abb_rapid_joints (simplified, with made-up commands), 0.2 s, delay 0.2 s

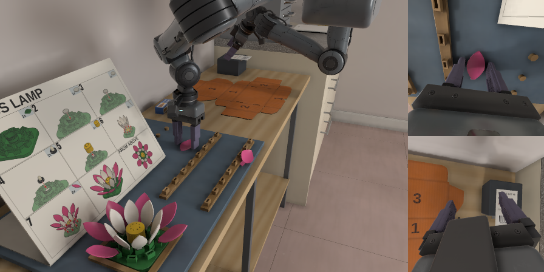R joints -5 3 -1 123 29 -80 -51, 494 -309 133, 60 -11 -79, 27 -90 33, 94. L joints 56 73 -88 118 -67 -23 40, 317 358 31, 0 0 -100, 100 -1 0, 46. Torso joints 436. Base. Camera -158 1121 512, 43 -78 -46, -88 -48 0
T_ROB_R: MoveAbsJ [-4.8,2.9,-1.3,122.9,29.4,-79.6,-50.8], v10, fine, tool0;
T_ROB_R: g_MoveTo 94.0;
T_ROB_L: MoveAbsJ [56.2,72.8,-88.2,118.4,-66.7,-22.7,40.0], v10, fine, tool0;
T_ROB_L: g_MoveTo 45.7;
Set_torso [435.8];
Set_base [0.0,0.0,0.0];

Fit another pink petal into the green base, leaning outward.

T_ROB_L: MoveAbsJ [55.4,72.4,-88.5,117.5,-65.5,-23.1,39.3], v20, fine, tool0;
T_ROB_L: g_MoveTo 28.7;
Set_base [-0.1,0.0,0.0];
